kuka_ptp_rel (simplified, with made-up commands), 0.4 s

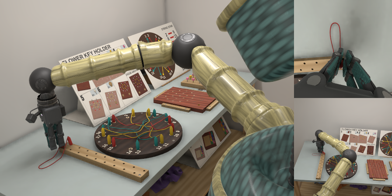R joints 113 32 65 82 -69 -82 -26, 866 -168 47, 0 -1 -100, 94 -35 0, 11. Torso joints 445. Camera -7 452 618, 55 -74 -39, -82 -57 -6

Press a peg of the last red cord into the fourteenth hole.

PTP_REL {A1 2.40, A2 -0.22, A3 0.48, A4 -0.87, A5 1.72, A6 -2.43, A7 -0.67}
GRIP(0.0)
SET_torso({t1 -1.1})
